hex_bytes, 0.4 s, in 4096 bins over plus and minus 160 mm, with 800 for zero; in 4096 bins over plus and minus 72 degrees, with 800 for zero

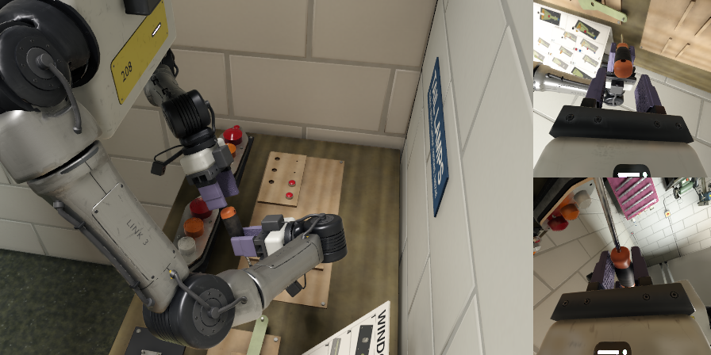R -57 816 653, -91 34 23, -35 -33 -88, 29. L -95 733 699, 36 82 -44, 35 32 88, 46. Camera 1010, -1 70 72, 100 1 0

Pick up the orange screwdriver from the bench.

800800800800800800FFF83A81099B81680C800825
